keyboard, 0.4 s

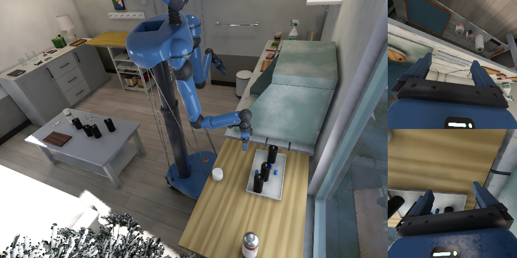R 201 1012 966, 0 100 0, 11 0 99, 94. L 167 943 1819, 56 82 -6, 11 0 99, 94. Base. Camera 1993, -8 66 75, 99 12 0

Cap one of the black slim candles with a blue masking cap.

R> d21 r6 s22 k1 e1 l8 x14
